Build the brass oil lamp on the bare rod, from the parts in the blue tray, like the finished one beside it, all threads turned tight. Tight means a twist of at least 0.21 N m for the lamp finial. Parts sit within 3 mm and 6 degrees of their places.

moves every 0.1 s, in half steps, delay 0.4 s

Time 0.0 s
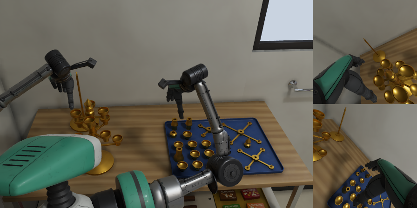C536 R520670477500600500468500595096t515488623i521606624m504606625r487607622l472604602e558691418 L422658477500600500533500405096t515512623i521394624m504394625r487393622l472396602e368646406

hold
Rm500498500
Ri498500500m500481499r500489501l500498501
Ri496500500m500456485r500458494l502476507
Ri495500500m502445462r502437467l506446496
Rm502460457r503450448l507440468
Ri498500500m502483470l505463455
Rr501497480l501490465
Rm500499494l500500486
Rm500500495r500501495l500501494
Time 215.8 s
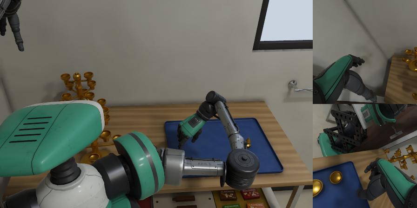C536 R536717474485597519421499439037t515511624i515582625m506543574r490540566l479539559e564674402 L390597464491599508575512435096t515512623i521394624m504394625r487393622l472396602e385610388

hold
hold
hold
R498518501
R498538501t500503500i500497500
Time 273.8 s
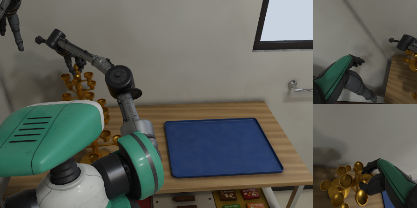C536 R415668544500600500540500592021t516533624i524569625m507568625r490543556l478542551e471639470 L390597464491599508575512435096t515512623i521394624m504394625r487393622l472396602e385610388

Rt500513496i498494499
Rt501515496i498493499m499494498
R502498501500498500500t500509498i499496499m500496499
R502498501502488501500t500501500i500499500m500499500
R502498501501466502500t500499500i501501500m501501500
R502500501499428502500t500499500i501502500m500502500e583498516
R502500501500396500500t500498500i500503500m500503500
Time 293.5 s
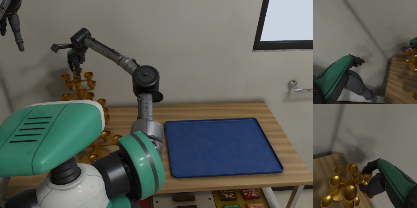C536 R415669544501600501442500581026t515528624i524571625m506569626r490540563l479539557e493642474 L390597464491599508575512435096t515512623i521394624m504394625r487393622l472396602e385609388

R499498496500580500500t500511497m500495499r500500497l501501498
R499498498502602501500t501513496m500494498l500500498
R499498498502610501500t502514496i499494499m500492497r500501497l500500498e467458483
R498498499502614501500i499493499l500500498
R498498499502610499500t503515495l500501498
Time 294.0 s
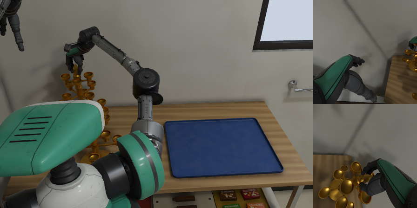C536 R416669544501600500427500568020t514532624i524568625m506566625r490540561l479540555e493645475 L390597464491599508575512435096t515512623i521394624m504394625r487393622l472396602e385609388

R498498499501604498500i499493498r499501499
R500498500501582498500e403498477
R500498500502544499500
Rr500501499l500501499
R502498499500502500500t501510497i499496499m500495498
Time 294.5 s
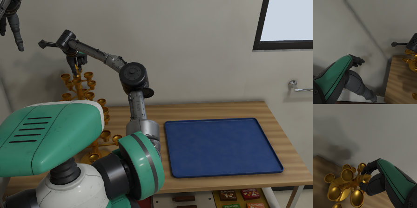C536 R415669544500600500513500599020t515532624i524568625m506566625r490541557l479540552e483637471 L390597464491599508575512435096t515512623i521394624m504394625r487393622l472396602e385610388

Rr500501499
R502498501500496500500t501505499i500498500m500497499
R502498501500486500500t500501500i500499500m500499500r500499500
R502498501500462500500t500499500i500501500m500501500l500499501
R504500501498424499500i500501500m500502500
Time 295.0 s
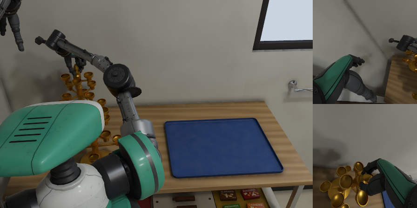C536 R415669544500600500540500591020t515532624i524568625m506566625r490543556l478542551e471637468 L390597464491599508575512435096t515512623i521394624m504394625r487393622l472396602e385609388

R504500499498394501500t499499500i500502500m500502500
R502500499498384501500t499498500i500503500m500503500e591522518
R502500501499384502500t500499500i500495500m500495500r500498510l501498508
R500498500499386502500t500499500i500495500
R501498502499398502500i500495500m500500499
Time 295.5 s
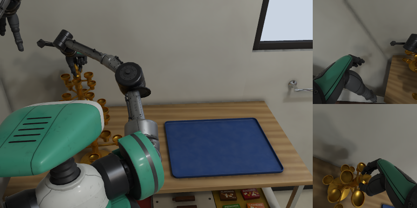C536 R415669544501600500503500600024t516529624i524569625m506568625r490542556l478541551e480637471 L389597464491599508575512435096t515512623i521394624m504394625r487393622l472396602e385609388

R498500499499428502500t500504499i499498499m500498498r500501502
R499500496499474502500t501511498i499495499m500495498r500501498l500501498
R501498496500532500500t501517495i499493498m500492498r500500497l501500497e514484493
R501498496500576500500t501513496i499494498m500494498r500500497l501501497
R499498498500602500500t502513496i499493498m500493497r500500497l501501498
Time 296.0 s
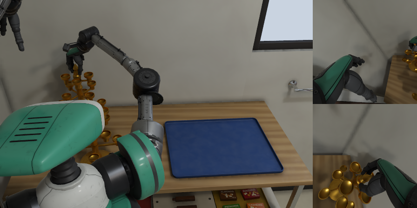C536 R416669545500600500420500560024t515529624i524568626m506567625r490540566l479539559e493645475 L390597465491599508575512435096t515512623i521394624m504394625r487393622l472396602e385609388

R499498498502610501500m500492497r500500497l500500498
R499498498502612501500r500500497l500500498e438462484
R498498499500610500500r500500497l500500498
R498498499501604498500
R498498499501584498500r500501497l500501498
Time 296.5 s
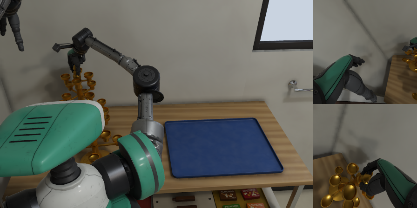C536 R415669544500600499456500590020t515532624i524567625m506567625r490540562l479540556e493642474 L390597464491599508575512435096t515512623i521394624m504394625r487393622l472396602e385609388

R501496498502548499500
hold
Rt502513496r499501499l500501499
hold
R502498499498494499500t501508498i499496499m500496499r500501500
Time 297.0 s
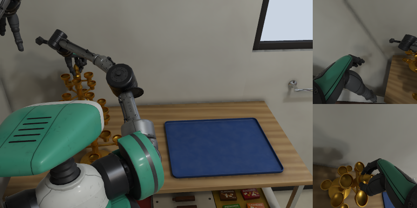C536 R415669544499600500539500592020t515532624i524567625m506566625r490541558l479540552e473637469 L389597464491599508575512435096t515512623i521394624m504394625r487393622l472396602e385610388

R501498498498482499500t500501500i500499500m500499500r501500500l500499500e518490501
R502498499500460500500t499499500i500501500m500501500r501499500l500499501
R502498499500426500500t499499500i500501500m500502500
R502500499498398499500t499498500i500502500m500502500
R502498501498384499500t499498500i500502500m500503500e591526518
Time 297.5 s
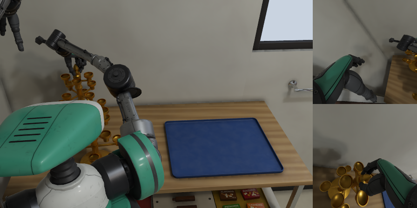C536 R415669544500600500539500592020t516531624i524567625m506566625r490542557l478542551e471638469 L389597464491599508575512435096t515512623i521394624m504394625r487393622l472396602e385610388

R502500501499382502500t500504499i499497499m500498499r499499509l501498507
R500500500499384502500t501511498i499493499m500494499r499500507l501499505
R502498501499398502500t501517495i499491498m500491497r499501502l501500501e502534515
R500498500499428502500r500500497
Ri499492498r500500497
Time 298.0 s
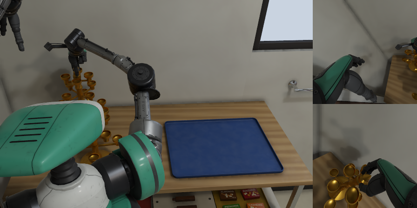C536 R416669544501600499474501596026t515529624i524570625m506569625r491541557l478541552e489639472 L390597464491599508575512435096t515512623i521394624m504394625r487393622l472396602e385610388

R499498498500526500500m500493498r500501497l500501498
R499498498500574500500r500501497l500501498
R499498498502600501500l500501498e502458484
R499498498502608501500r500501498l500501498
R498498499500610500500
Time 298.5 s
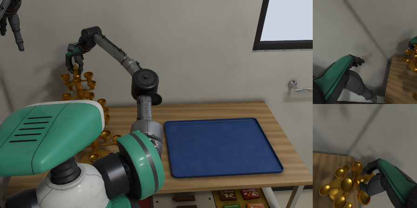C536 R416669545500600500417500555021t516532624i524567625m506567624r490540560l479540555e492646475 L390597464491599508575512435096t515512623i521394624m504394625r487393622l472396602e385609388

R498498499500610500500
R500498500502604499500t503512497i499494499r500501499l500500499e400484478
R500498500502588499500t503513496
R501498498500552500500t502510497i499496499m500494498
R502498499500518500500
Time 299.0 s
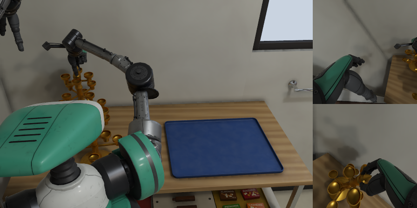C536 R415669544500600499491501600020t514532624i524567625m506568625r490542557l478542552e488638472 L389597464491599508575512435096t515512623i521394624m504394625r487393622l472396602e385609388

Rt503511497
Rt503513496i499495499m499493498
R502498499500496500500t502509497i499496499m499495498
R502498499500486500500t500502500i500499500m500499500
R504498499500464500500t499499500i500501500m501501500
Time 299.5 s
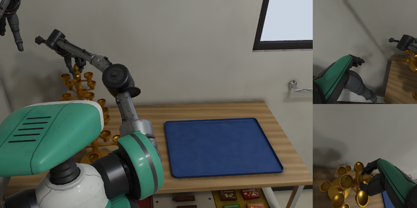C536 R415669544500600500541500591021t514531624i524567625m507568625r490543556l478542551e470637468 L389597464491599508575512435096t515512623i521394624m504394625r487393622l472396602e385610388

R504500499498428499500t499498500i500501500m501502500
R504500499498398499500t499498500i500502500m500503500e601506518
R502500499499384502500t500498500i500502500m500503500
R501498498499382502500t501502500i499499500m499496500r500497510l501497509
R500498500499384502500i499499500
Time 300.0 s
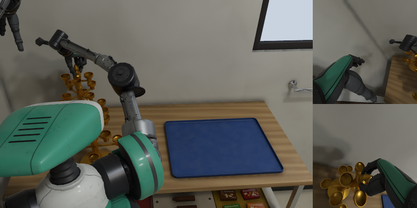C536 R415669544501600500524500597024t515530624i524568625m507568625r490543556l478542551e475636469 L389597464491599508575512435096t515512623i521394624m504394625r487393622l472396602e385610388

R499498502499392502500m500495500e505534514
R500500500499422502500i500497499m500500499l500500501
R499498498501462502500t501507498i500495499m500498499r500501498l500501498
R497498495500520500500t501514496i499493499m500495498r500500497l501500497
R499498496500568500500t500510497i499496499m500495498r500500497l501501497
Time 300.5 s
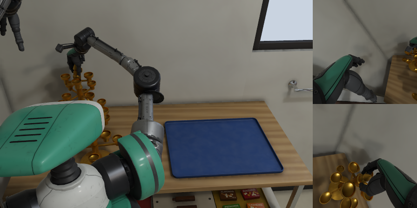C536 R416669544501600500432501573024t515530624i524570626m506568626r490540565l479539559e493643474 L390597464491599508575512435096t515512623i521394624m504394625r487393622l472396602e385610388

R499498496502598501500t501510497i499496499r500500497
R499498498502610501500t503510497i500496499m500493498r500500497l500500498e478458482
R498498499502612501500t505511496i499494498m500492497r500500497l500500498
R498498499502612499500t505512497m500491497r500500497l500500498
R500496500502606499500r500501497l500501498e400484480
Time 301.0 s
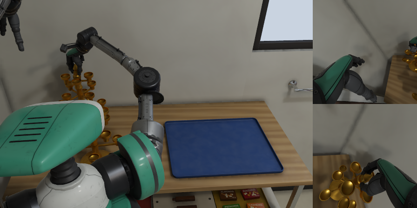C536 R416669544501600500429501570021t514532624i523568625m506568625r490540563l479539557e493644475 L390597464491599508575512435096t515512623i521394624m504394625r487393622l472396602e385609388

R500496500502590499500t506512496l500501498
R502496499502554501500m499493497r500501498l500501498
R501498498500520500500
R500498500500504500500
Rt508513496i499494499m500497499r499501499l500501499
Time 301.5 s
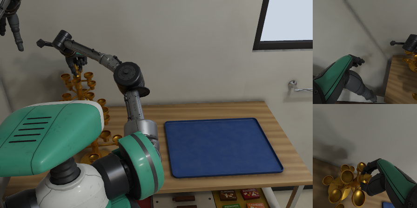C536 R415669544500600500525500597020t512532623i524567625m506567625r490540558l479540553e479636470 L389597464491599508575512435096t515512623i521394624m504394625r487393622l472396602e385610388

hold
R498498499500496500500t506510497i499495499m500498500
R496498501500486500500t501503500i500499500m500499500r501500500l500499500
R493500502498470501500t500499500i500501500m500500499r501499501
R493500502498442501500t500499500i500501500m500501500l500499501
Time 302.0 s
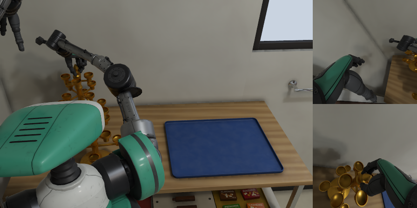C536 R415669544500600500541500591019t513532623i524568625m505565623r490542556l478541551e471637469 L390597464491599508575512435096t515512623i521394624m504394625r487393622l472396602e385610388

R496500501499416502500t501499500i500502500m500502500e585498516
R500500500500404500500t501498500i500503500m500502500
R502498499499404502500t501492500i500506500m500506500r500500502l501500501
R502500501499404502500t501490500m501508500r500498503l501498503
R502500501499410502500t502502501i500497501m501499502r499499509l501498508
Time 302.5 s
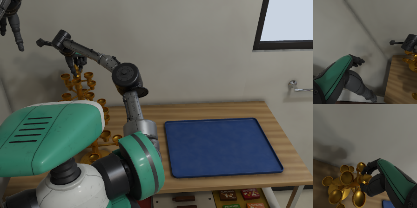C536 R415669544500600500512500599023t512530624i524569625m505567624r491541557l478541551e477637470 L390597464491599508575512435096t515512623i521394624m504394625r487393622l472396602e385610388

R501500502499432502500t502511500i500489500m501491501r499500507e508522510
R502500501499458502500t501512500i500488500m500489500
Rt501502500i500491500m500489500
R500500500500496500500t501516495i499495498m500494497r500500499l500501499
R500500500t503532486i497487494m499487492r500500497l501500497
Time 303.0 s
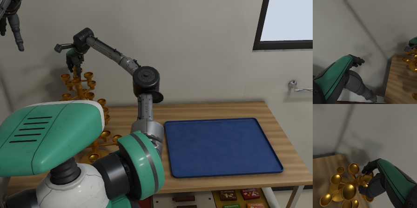C536 R415669544500600500435500576032t514524624i524572626m506572625r490539564l479538557e493643474 L390597464491599508575512435096t515512623i521394624m504394625r487393622l472396602e385609388

Rt505542478i497483492m499482489l501500497
Rr500500497l501500497
R499498502500508500500i497481493m500480491r500500497l501500497
R499498502500532500500t504539480
R500498500500556500500r500500497l500500498
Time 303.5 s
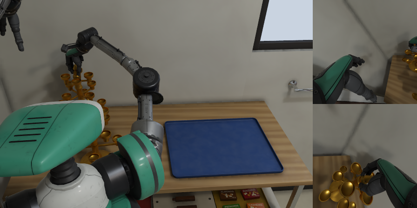C536 R415669544500600500426500568018t516531624i524563625m506565624r490540564l479539558e493644475 L390597464491599508575512435096t515512623i521394624m504394625r487393622l472396602e385609388

R500498500502568501500
R500498500501572498500t507540479m497478489r500501497l500501498e474472487
R501498502501572498500
R503498503501572498500t513539480i497484494m498476489
R503496503500572500500t515539480r500501499l500501499e440478484
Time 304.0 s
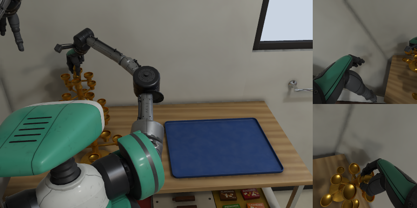C536 R415669544499600500446500584017t512532624i524562624m508567625r490540560l479539554e493642474 L390597464491599508575512435096t515512623i521394624m504394625r487393622l472396602e385609388

R504496501500566500500
R504496501501542498500
R504496499501518498500t516539479i496484493r499501499l500501499
hold
Rt517539479i495484493r500501499
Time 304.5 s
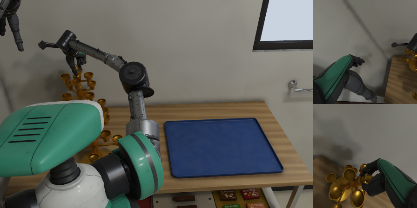C536 R414669544499600500506500600015t507533623i525560624m502566625r490541557l479540552e483637471 L389597464491599508575512435096t515512623i521394624m504394625r487393622l472396602e385609388

Rt513529488i496488495m502483492
Rt504509498i499496499m501495499
R506496500498496499500t500499500i501500500m500501500r500499500
R504496499498486499500t500499500i500501500m499501500
R504498499500472500500t500499500i500502500m499501500
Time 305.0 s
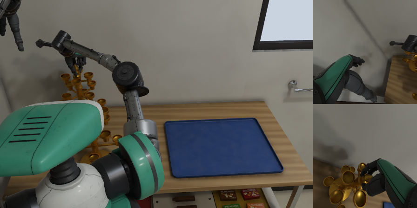C536 R414669544500600501518500598015t508533623i525560624m503566625r490542556l478542551e478636470 L389597464491599508575512435096t515512623i521394624m504394625r487393622l472396602e385609388

R504498499500448500500t500499500i500502500m499502500
R504498499500436500500t502493500i500506500m500506500r500500502l500499501
R502500499500456500500t505487500i499511500m502510500r500499503l501497503
R500500500500482500500t506489500i498511500m503507500r500499507l500498505
Rt505495501i498506501m503502500
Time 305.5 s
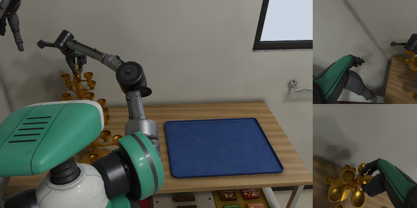C536 R414669544500600500508500600020t507530623i526563625m502568625r490541556l478542551e481636470 L389597464491599508575512435096t515512623i521394624m504394625r487393622l472396602e385609388

Rt503500501m502498500l500500502
Ri499499500r500500502l501500502
Rr500500502
R501500498l500500502
Rr500500502l500500502
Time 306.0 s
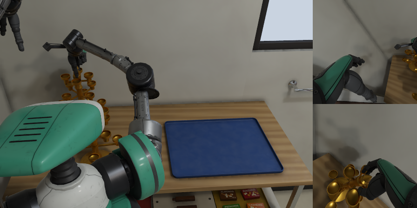C536 R415669545500600500478500598043t514518624i524575625m505576625r490540563l478539556e488638472 L390597464491599508575512435096t515512623i521394624m504394625r487393622l472396602e385609388

hold
hold
Rl500500501
hold
R502500501499480502500
R504500501498448501500t500501500e532514504
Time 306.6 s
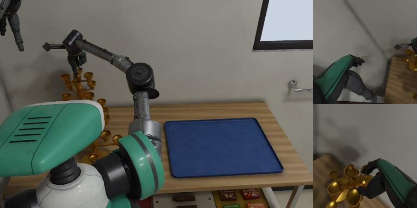C536 R415669544500600500478500598040t515519625i524574625m506575625r490540566l479539559e489638472 L390597464491599508575512435096t515512623i521394624m504394625r487393622l472396602e385609388

R506500502498426501500t500507500i500494500m501494500
R506498502500418500500t500512500i500489500m501488500
R501498502501438502500t500512500i500489500m500488500
R500500500501470502500t500506500i500494500m500495500
R501500498500492500500t501509497i499497499m499497498r500500498l500500499
Rt503526489i498490496m499490494r500500497l501500497
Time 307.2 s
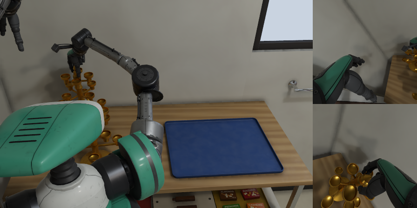C536 R415669544500600499444500583033t515523625i524571625m506571625r490540566l479539560e493641473 L390597464491599508575512435096t515512623i521394624m504394625r487393622l472396602e385610388

Rt505538480i497481492m499482490
Rt505537481r500500497l501501497
R498498499500518500500t504535483i497480493m500482492r500500497
R498496499500544500500t502528489i498484495m500486495l500500498
R499498498500562500500t503529487i498483494m500485494r500500497l500500498e492470490
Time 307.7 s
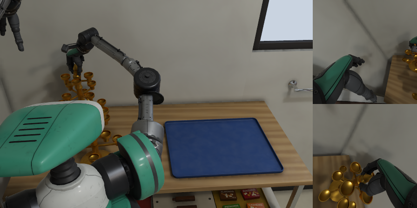C536 R415669545499600500428500569019t515531624i523565625m505565625r491540564l479539558e494644475 L390597464491599508575512435096t515512623i521394624m504394625r487393622l472396602e385610388

R501498498500566500500t506534484i497482493m500482492l500500498
R502498499501568498500t510537482i496481493m499479491r500500497l500501498
R502498499501570498500t513538480m498477489r499501498l500501498
R504498499501570498500t516538481i496482493l500501498
R504496499498570499500t517538481r500501499e438484486
